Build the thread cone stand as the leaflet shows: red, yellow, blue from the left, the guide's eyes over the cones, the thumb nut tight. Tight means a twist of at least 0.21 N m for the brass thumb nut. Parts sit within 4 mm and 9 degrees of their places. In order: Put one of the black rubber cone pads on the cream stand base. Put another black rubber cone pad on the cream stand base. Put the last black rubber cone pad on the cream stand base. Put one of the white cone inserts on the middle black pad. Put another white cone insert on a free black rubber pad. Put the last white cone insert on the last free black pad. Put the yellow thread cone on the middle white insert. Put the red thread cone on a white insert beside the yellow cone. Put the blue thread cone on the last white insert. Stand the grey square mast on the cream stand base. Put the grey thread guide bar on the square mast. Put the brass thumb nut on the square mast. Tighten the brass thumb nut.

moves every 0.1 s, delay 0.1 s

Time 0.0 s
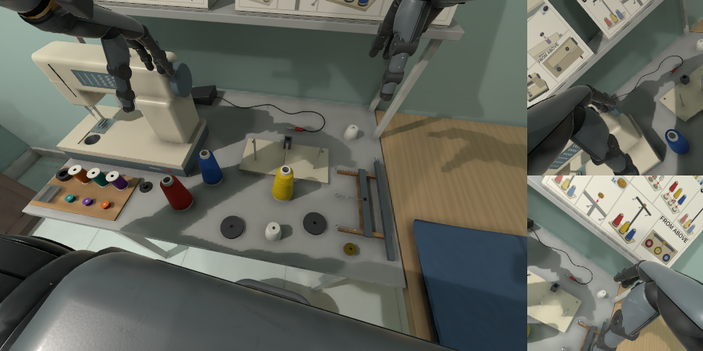C556 R547538327501600499525501597096t517487622i529606624m506607625r482607621e616518263 L448550336500600500475500403096t517513622i529394623m506393625r482393621e378546270 E515556

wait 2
R498501499499500502500
R494503498498499504500
R491505496497499507500
R487507495496499509500e502503499
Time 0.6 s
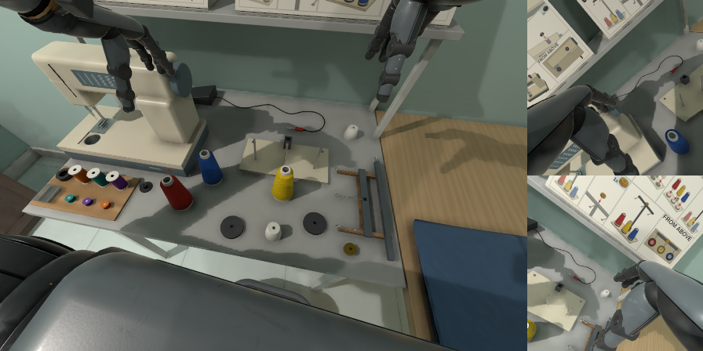C556 R544540325493600496524506597096t517487622i529606623m506607625r482607621e616519263 L448550337500600500475500403096t517513622i529394623m506393625r482393621e378546270 E515556

R483507493495499512500e502504499
R480507491493499515500e503506499
R477506489491499519500e504509499
R474504487490500521500e504510499
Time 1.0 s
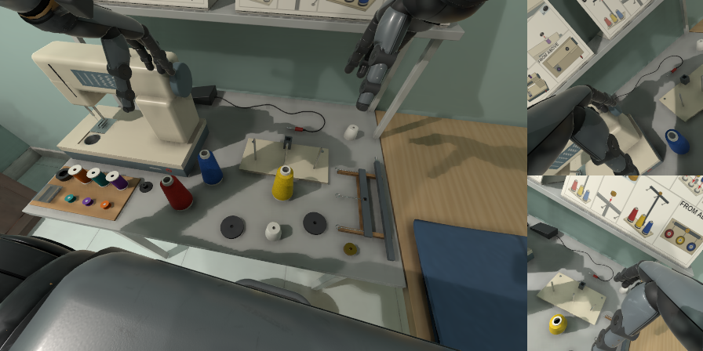C556 R535543322474596486520519596096t517487622i529606623m506607625r482607621e617521263 L448550337500600500475500403096t517513622i529394623m506393625r482393621e378546270 E515556

R472502485488501524500e504512499
R470497484485503527500e504513499
R469491485483504529500e505513498
R470485486481506532500e505516498
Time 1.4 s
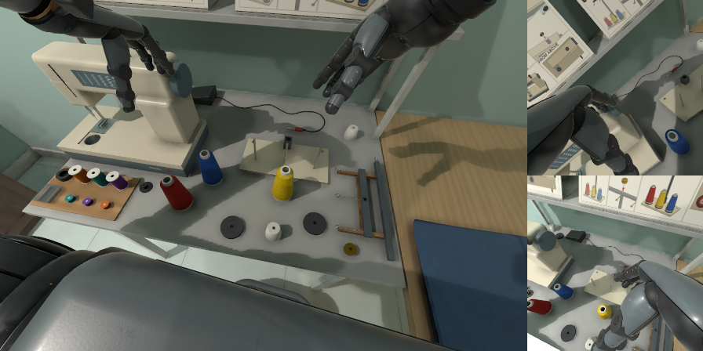C556 R521540314440574470512545589096t517487622i529606623m506607625r482607621e618526263 L448550337500600500475500403096t517513622i529394623m506393625r482393621e378546270 E515556

R473479488478508534500e505517497
R477472492474510535500e505518497
R482466498470512537500e505517495
R489461507467514538500e506519494
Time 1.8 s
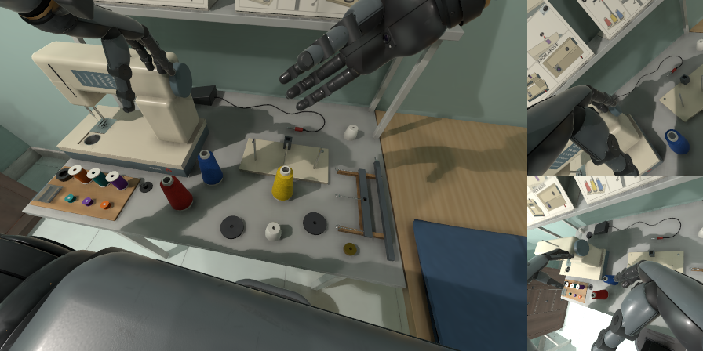C556 R509525311407513465488579560096t517487622i529606623m506607625r482607621e621533261 L448550337500600500475500403096t517513622i529394623m506393625r482393621e378546270 E515556

R499459517464515538500e506518493
R509460527461517539500e506521492
R520465538457518539500e505523492
R530469546457518540500e505523492
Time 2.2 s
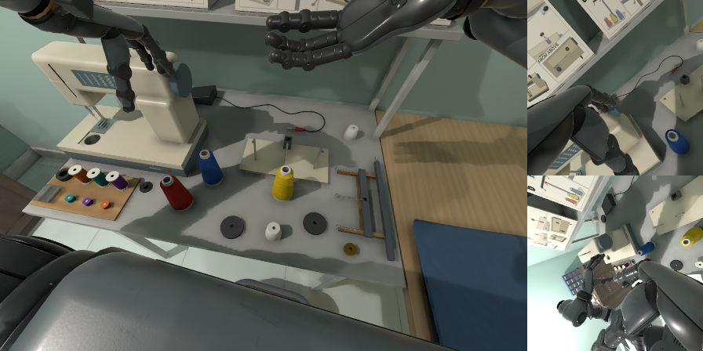C556 R512508323410456494456587522096t517487622i529606623m506607625r482607621e623541258 L448550337500600500475500403096t517513622i529394623m506393625r482393621e378546270 E515556

R538469552461519541500e503522494
R546475555464520541500e502526493
R554492558464521539500e501527493
R560514559460521536500e501526491
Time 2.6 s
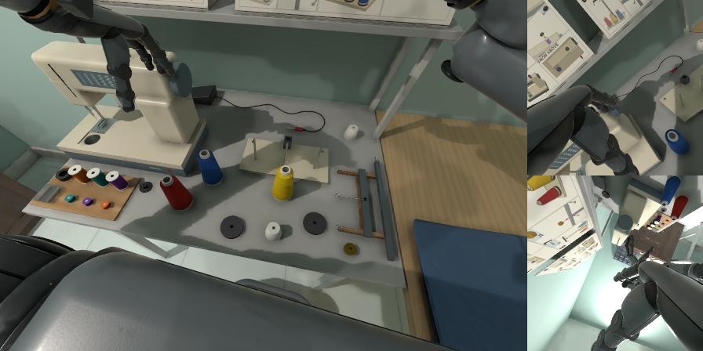C556 R532497348453427549416554500096t517487622i529606623m506607625r482607621e624551256 L448550337500600500475500403096t517513622i529394623m506393625r482393621e378546270 E515556

R561536556457520534500e500527491
R553541541461519527500
R539527516472518514500e499519491
R528512496480517503500e500514490
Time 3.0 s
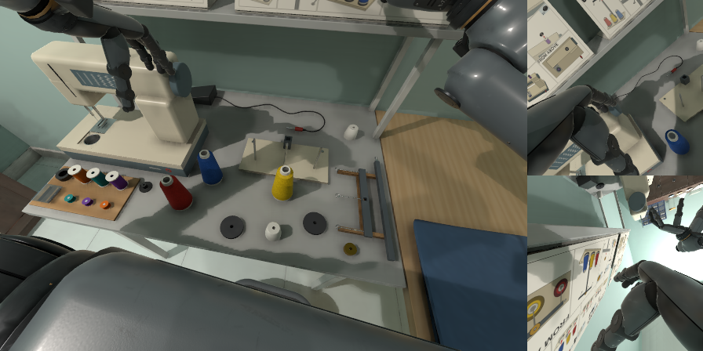C556 R556511366496455589402520506096t517487622i529606623m506607625r482607621e624559251 L448550336500600500475500403096t517513622i529394623m506393625r482393621e378546270 E515556

R518511484482513496500e501510489
R512517477481509491500e501509489
R507523472480505488500e502508488
R503527467480502486500e501507490
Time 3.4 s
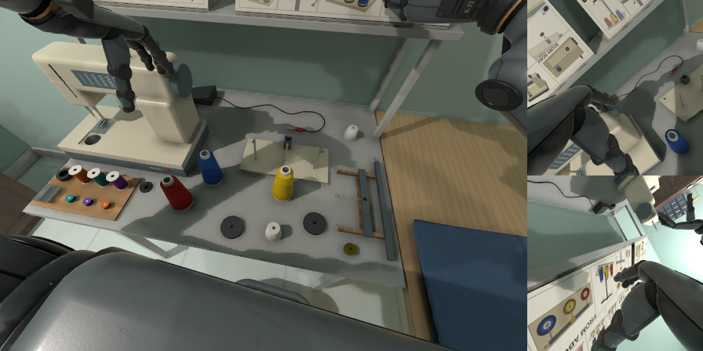C556 R562520358506481598407534512096t517487622i529606623m506607625r482607621e625563246 L448550337500600500475500403096t517513622i529394623m506393625r482393621e378546270 E515556

R504533471476501493500e500506493
R509542487468505511500e499506499
R512548501462511526500
R511549503461515530500
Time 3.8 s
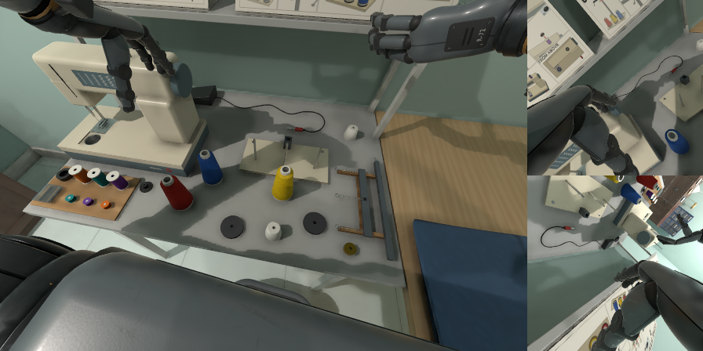C556 R565539351510526596404526503096t517487622i529606623m506607625r482607621e624566245 L448550337500600500475500403096t517513622i529394623m506393625r482393621e378546270 E515556

R508544499462516529500
R505539493464515526500
R502534490466515523500e496505508
R500530489468515521500e495506508
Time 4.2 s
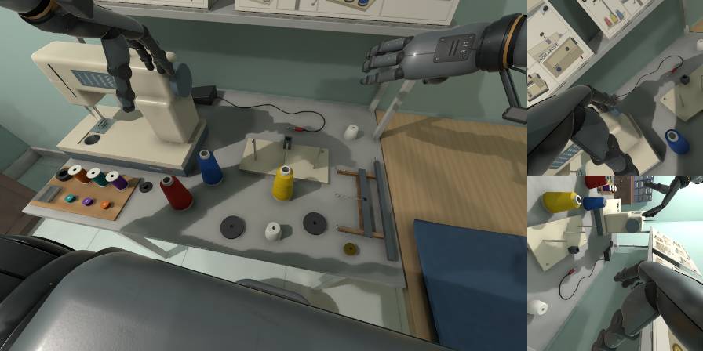C556 R568558348509575565402494521096t517487622i529606623m506607625r482607621e623568247 L448550337500600500475500403096t517513622i529394623m506393625r482393621e378546270 E515556

R499526489470514519500e496505506
R498523489472513516500e497503506
R497519489474512513500e497502507
R497515489476511511500e497502506
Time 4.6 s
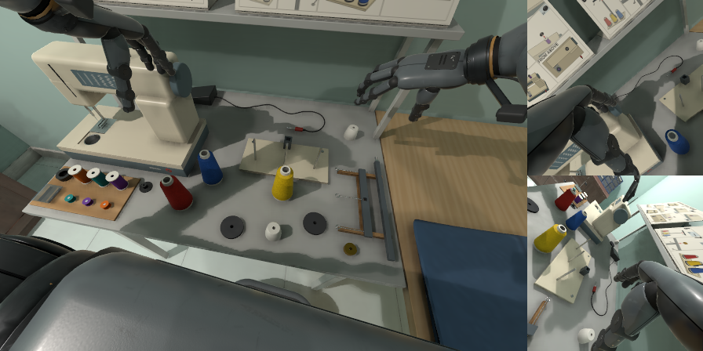C556 R566569342497596527412485544096t517487622i529606623m506607625r482607621e621569250 L448550337500600500475500403096t517513622i529394623m506393625r482393621e378546270 E515556

R497512490479510510500
R497510491482509508500
R498507492484507507500
R498505493487506505500
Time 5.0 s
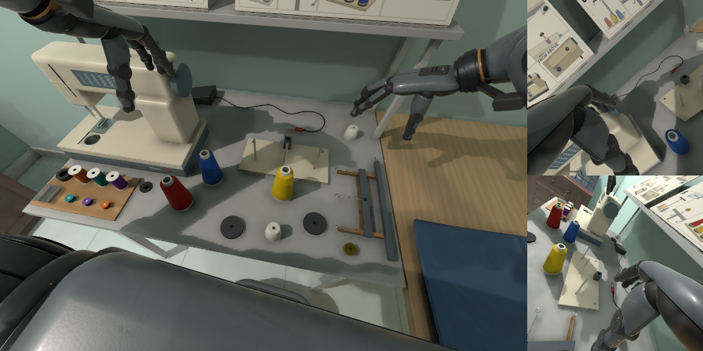C556 R565574337486599500420489559096t517487622i529606623m506607625r482607621e621570251 L448550337500600500475500403096t517513622i529394623m506393625r482393621e378546270 E515556

R498504495490505504500e498503503
R499503496492503503500
R500502498495502502500
R500501499
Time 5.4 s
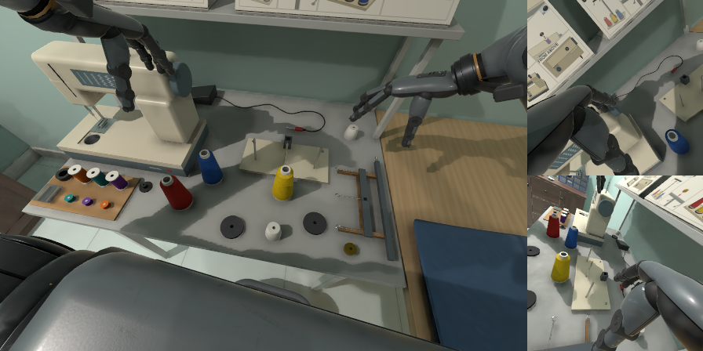C556 R564575335481598489424493565096t517487622i529606623m506607625r482607621e620570252 L448550337500600500475500403096t517513622i529394623m506393625r482393621e378546270 E515556

hold
hold
hold
Re503493498
Re508482494
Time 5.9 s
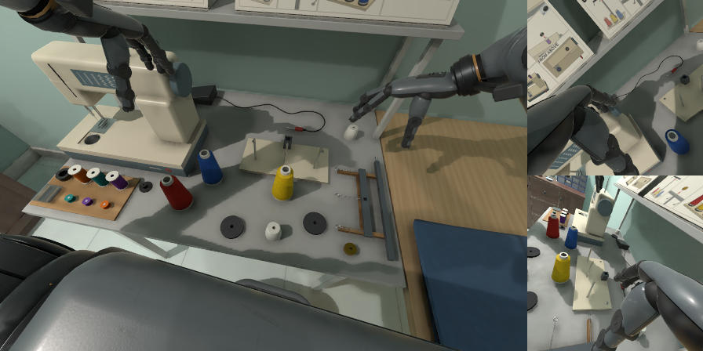C556 R564575335481598489424493565096t517487622i529606623m506607625r482607621e621570251 L448550337500600500475500403096t517513622i529394623m506393625r482393621e378546270 E515556

Re511474492
Re511472491
Re508476493
hold
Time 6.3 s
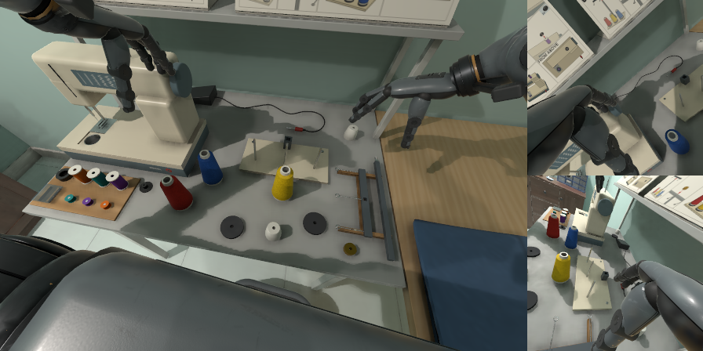C556 R564575335481598489424493565096t517487622i529606623m506607625r482607621e625559248 L448550337500600500475500403096t517513622i529394623m506393625r482393621e378546270 E515556

hold
hold
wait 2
Rr501487502
Rr503461495
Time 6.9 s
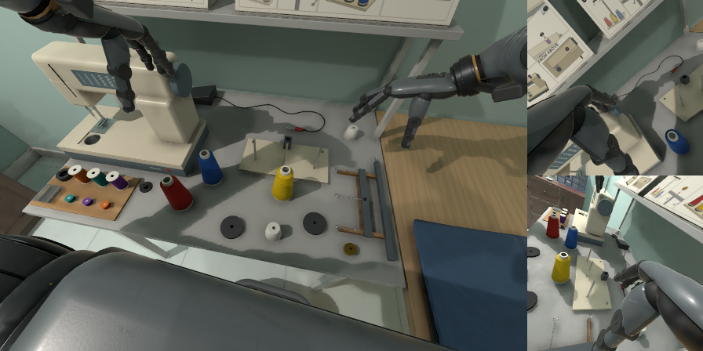C556 R564575335481598489424493565096t517487622i529606623m506607625r482606621e625558248 L448550337500600500475500403096t517513622i529394623m506393625r482393621e378546270 E515556

Rr505440469
Rr503450451
Rr501476455
hold
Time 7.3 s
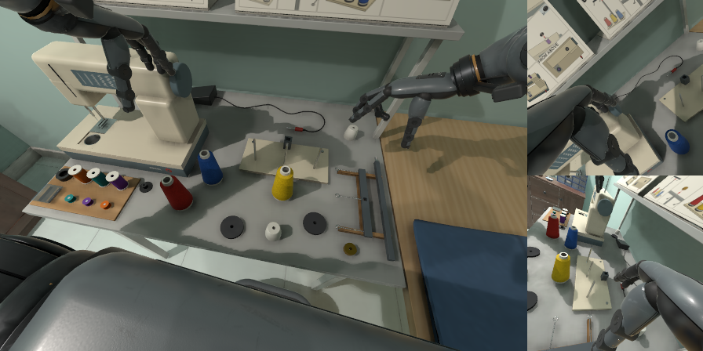C556 R564575335481598489424493565096t517487622i529606623m506607625r487541583e625558248 L448550337500600500475500403096t517513622i529394623m506393625r482393621e378546270 E515556

hold
R506503502502503502500t500501500i500499500m500499500r500500497 L500491489501498498500
R513506503504507504500t500506502i499494501m500493500 L500481479502496497500
R519509504507510506500t500512502i499489501m500488500 L500477475503495496500
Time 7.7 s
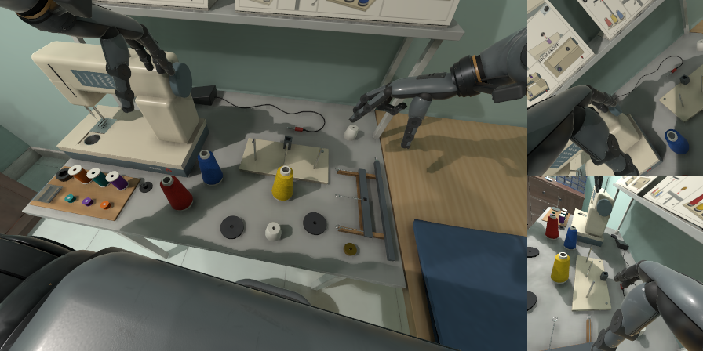C556 R567576335478597492428489568096t517489622i529603624m506605625r487540567e626559244 L448546332503600502478502402096t517513622i529394623m506393625r482393621e378548269 E515556

R522511505509511507500t500514501i499486501m500488500 L500480477503495497500
R523513506509512508500t500511500i499489500m500488500 L500488486501497498500
R523513507509513508500t500504499i500496500m500495500
R523514507509513508500t500503500i500498500m500495500
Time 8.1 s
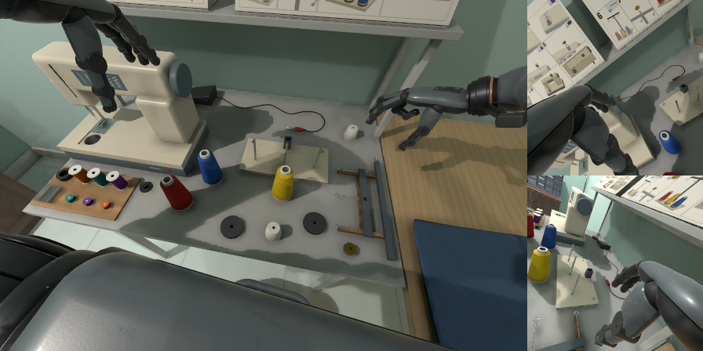C556 R575581338468595507441474576071t517503624i527589625m506591625r487540567e627563232 L448541326506600505483506402096t517513622i529394623m506393625r482393621e378549270 E515556

R523514506509512508500t500507500i500497500r500500499e499507475
R523513506508512508500t500502500i500498500m500498500e498508477
R522513506508513507500t500505500i500498500m500498500
R522514507509513507500t500498500i500501500m500501500
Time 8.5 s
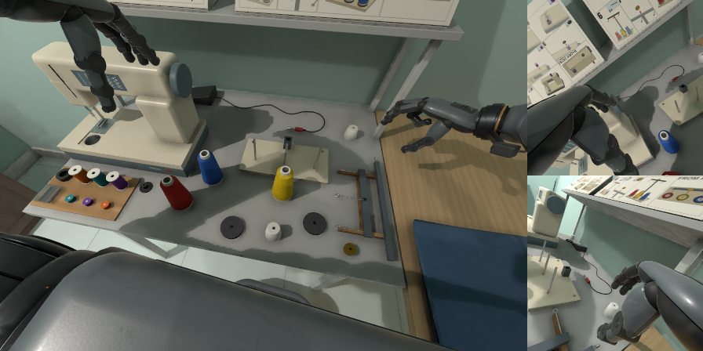C556 R586587342460587528463456582063t517507624i527587625m506588625r487540566e626567222 L448541326506600505483505402096t517513622i529394623m506393625r482393621e378549270 E515556

R522513506509512508500m500501500
R518511505507510507500i500501500m500501500
R514508504505508504500
R507505502503504502500
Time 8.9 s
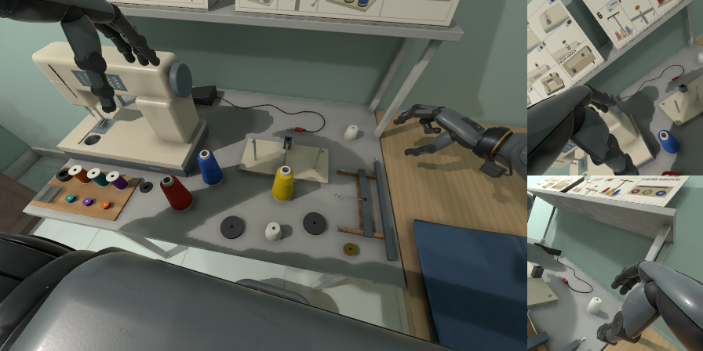C556 R593591345457580542479446581066t517506624i527588625m506588625r487540566e624573217 L448541326506600504483505402096t517513622i529394623m506393625r482393621e378549270 E515556

R502502500
hold
hold
B500500501
B498500508
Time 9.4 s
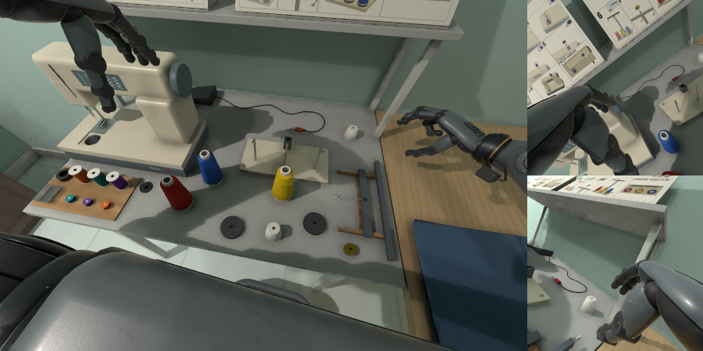C556 R594592345457579545481444581066t517506624i527588625m506588625r487540566e623574216 L448541326506600504483505402096t517513622i529394623m506393625r482393621e378549270 E515556

B496500521
R499499500 L499500499 B493500537
R498499500 L498500498 B490499552
R498499500 B487499563
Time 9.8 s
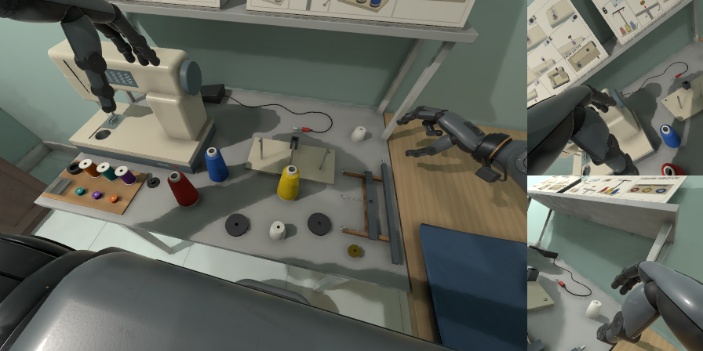C556 R594592345457579545481444581066t517506624i527588625m506588625r487540566e623574218 L448541326506600504483505402096t517513622i529394623m506393625r482393621e376549266 E515556

R498499500 L498499499501499500500 B485499569
L499499499 B484499572
B485499574
B485499572
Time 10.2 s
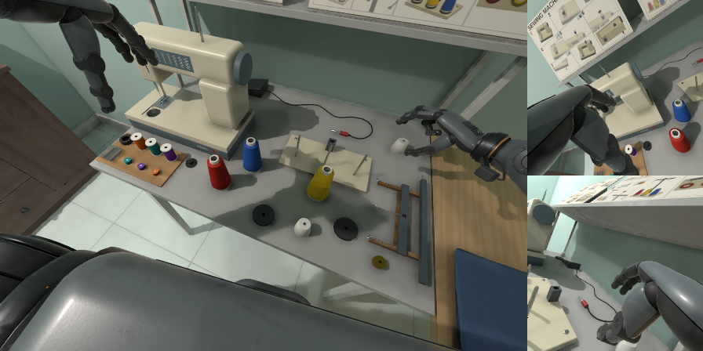C556 R594591346457579545481444580066t517506624i527588625m506588625r487540566e624574217 L448541326505600505483506402096t517513622i529394623m506393625r482393621e378550270 E515556

B486499566
L500500500 B488499556
B491499544
B494500530
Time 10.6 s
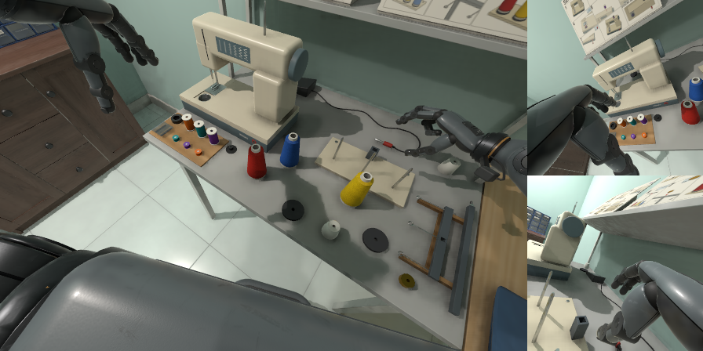C556 R594591346457579545481444581066t517506624i527588625m506588625r487540566e624574218 L448541326506600505483506402096t517513622i529394623m506393625r482393621e378550267 E515556

R502501500 L502500501 B497500515
R503501499 B502500507
L502500501 B513500512
B527500525
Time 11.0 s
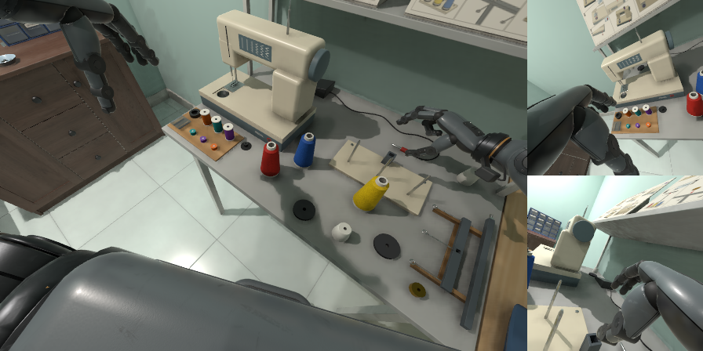C556 R594591345457579545481444580066t517506624i527588625m506588625r487540566e624574218 L448541326506600505483506402096t517513622i529394623m506393625r482393621e378549271 E515556

R499501505 L500502504 B539501539
Rr500500501 B549502549
B557503556
R499500500 L498500500 B562503558
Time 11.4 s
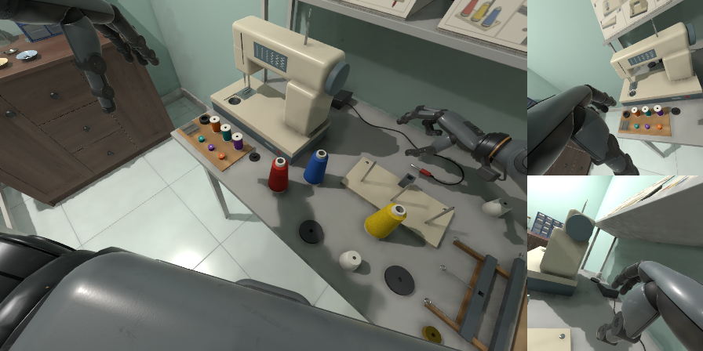C556 R594591345457578545481444580066t517506624i527588625m506588625r487540567e624574222 L448541326505600505483506402096t517513622i529394623m506393625r482393621e378549270 E515556

B564504559
R499501501 B563503558
B558503555
B551503547
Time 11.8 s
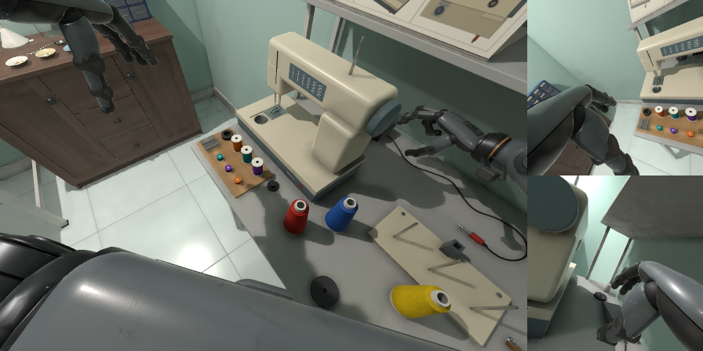C556 R594592345457579544481444581066t517506624i527588625m506588625r487540567e624574221 L447541326505600505483506402096t517513622i529394623m506393625r482393621e377550269 E515556

B542502540
R500498497 L500499498 B530501526
B517501513
R501498496 L501498497500501500500
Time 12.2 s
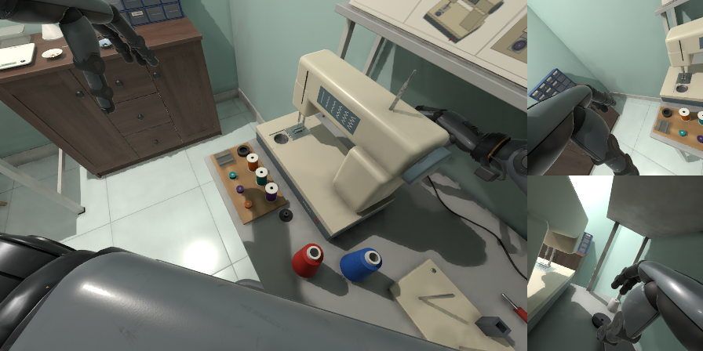C556 R594592345457579544481444581066t517506624i527588625m506588625r487540567e624574216 L448541326506600505483506402096t517513622i529394623m506393625r482393621e378549268 E515556

hold
hold
hold
hold
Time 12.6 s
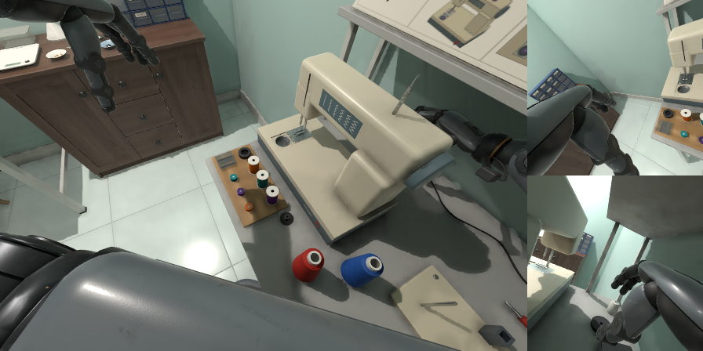C556 R594591345457579545481444580066t517506624i527588625m506588625r487540567e623574216 L448541326506600505483506402096t517513622i529394623m506393625r482393621e378549270 E515556

hold
hold
E499500
E487499
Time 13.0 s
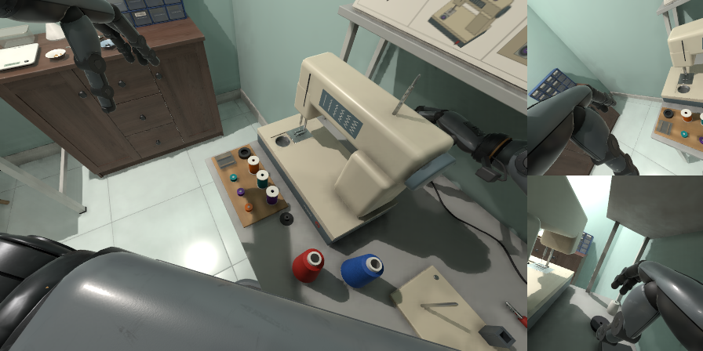C556 R594591345457579545481444581066t517506624i527588625m506588625r487540567e623574216 L448541326506600505483506402096t517513622i529394623m506393625r482393621e378549270 E515556

E463497
E431494
E398492
E372490
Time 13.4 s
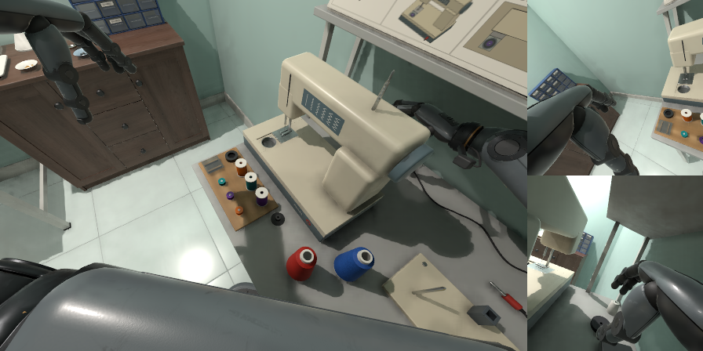C555 R565592364448579533462444574066t517506624i527588625m506588625r487540567e624574245 L427541311504600506506506400096t517513622i529394623m506393625r482393621e373550239 E501555

E354489
E347488
E350488
E364489
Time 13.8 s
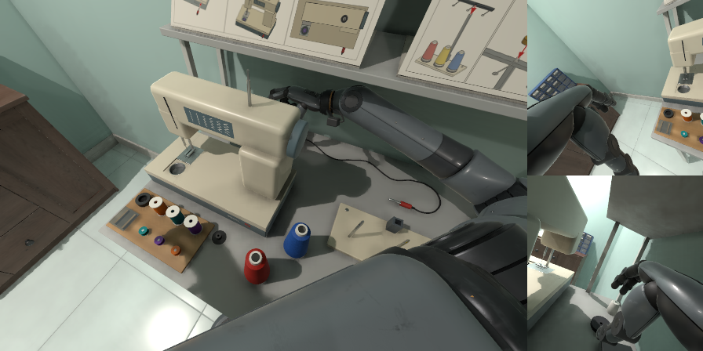C552 R486593377438579501429444543066t517506624i527588625m506588625r487540567e599575307 L397542259501600507558506419096t517513622i529394623m506393625r482393621e389550170 E469552

E388491
E420494
R501500500
hold
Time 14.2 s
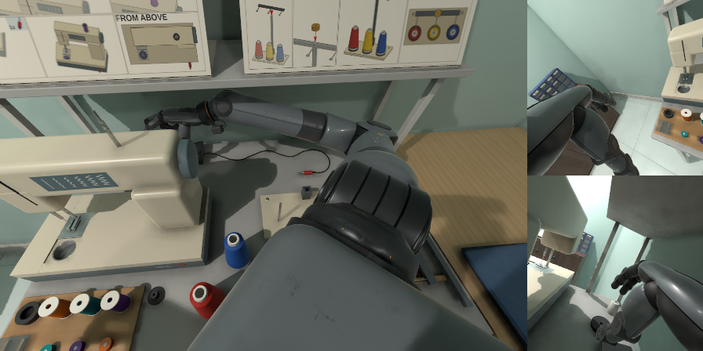C550 R422593354444579473417444506066t517506624i527588625m506588625r487540567e554576342 L396543209497600507588506453096t517513622i529394623m506393625r482393621e428551125 E442550

hold
hold
R499500500
hold
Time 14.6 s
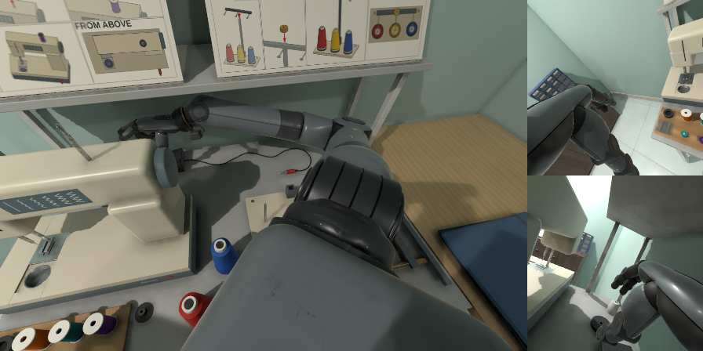C550 R417593350446579470417444503066t517506624i527588625m506588625r487540567e550576344 L397543204497600507590506457096t517513622i529394623m506393625r482393621e433551122 E440550

hold
R490505500502502496500
R479510500503505491500
R469514501505507487500
